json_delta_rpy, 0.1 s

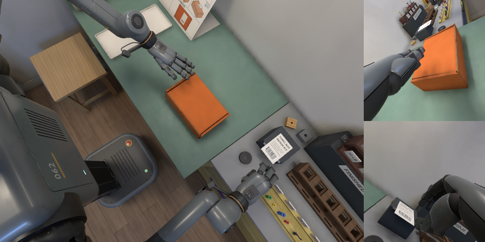R 563 -372 935, 67 1 -74, 74 3 67, 24, tips 17 27 123, 25 66 125, 6 68 123, -15 70 121. L 516 148 899, 8 -12 -99, -54 83 -14, 28, tips 58 -103 74, 33 -143 96, 6 -153 102, -22 -144 97. Base. Camera 317 -180 1595, 18 16 -97, 82 -56 6

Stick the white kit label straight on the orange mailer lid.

{"right": {"position": {"x": 1.2, "y": 0.1, "z": -1.7}, "grip": 0.29, "thumb": {"thumb_x": 0.0, "thumb_y": -4.3, "thumb_z": 1.1}, "index": {"index_x": -0.3, "index_y": 3.2, "index_z": 0.2}, "middle": {"middle_x": 0.0, "middle_y": 1.2, "middle_z": 0.6}}}
